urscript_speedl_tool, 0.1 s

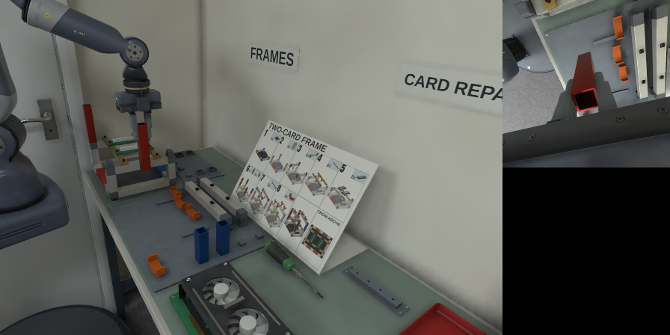R -298 303 872, 1 100 0, 82 -1 57, 25. Base. Camera 547, 2 41 91, 100 -5 0

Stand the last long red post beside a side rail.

speedl(in_tool([0.193, -0.133, -0.044, 0.00, 0.00, 0.00]), a=5)
rq_move(255)
set_base([0.000, 0.000, 0.00])
